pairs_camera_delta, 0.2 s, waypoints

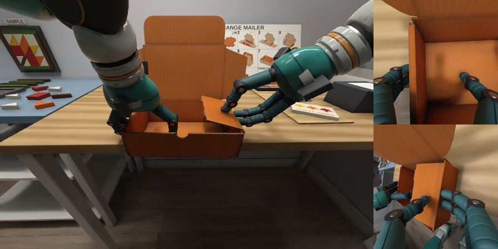R 101 -26 281, -67 45 59, 74 43 51, 23, tips 0 -22 146, 12 18 146, -12 19 147. L -87 16 313, 2 59 81, 99 7 -8, 93, tips 0 56 146, 12 -54 147, -12 -54 146. Base. Head 0 32. Camera 999, 0 -85 -53

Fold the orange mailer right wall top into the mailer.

R: position x=+1 y=+1 z=+2 rotation rx=-0.4 ry=+0.2 rz=+0.0 grip=+3 thumb thumb_x=+0 thumb_y=-2 thumb_z=+0 index index_x=+0 index_y=+0 index_z=+0 middle middle_x=+0 middle_y=+0 middle_z=+0 | L: position x=+0 y=+8 z=+4 rotation rx=-0.3 ry=-1.3 rz=+1.7 grip=+4 thumb thumb_x=+0 thumb_y=+4 thumb_z=-1 index index_x=+0 index_y=+0 index_z=+0 middle middle_x=+0 middle_y=+0 middle_z=+0 | base forward=+0 left=+0 turn_left=+0.0
